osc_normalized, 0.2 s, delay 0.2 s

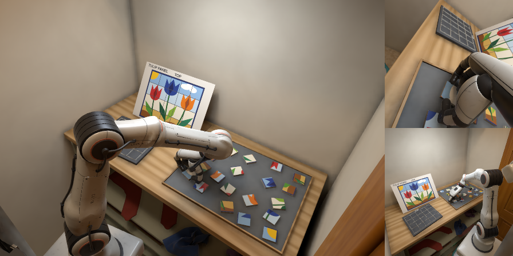R 472 -161 8, 0 -2 -100, 43 90 -1, 25, tips 23 33 155, 24 97 156, 9 62 101, -14 57 91, -30 56 81. Base. Camera -213 -435 858, 73 28 -62, 39 -92 4

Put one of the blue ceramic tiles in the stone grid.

[0.001, 0.004, 0.041, 0.000, 0.000, 0.000, 0.85, 0.000, 0.000, 0.000, 0.000, 0.000, 0.000, 0.003, 0.001, -0.016, 0.000, 0.006, -0.016, -0.002, 0.005, -0.010, 0.000, 0.000, 0.000]
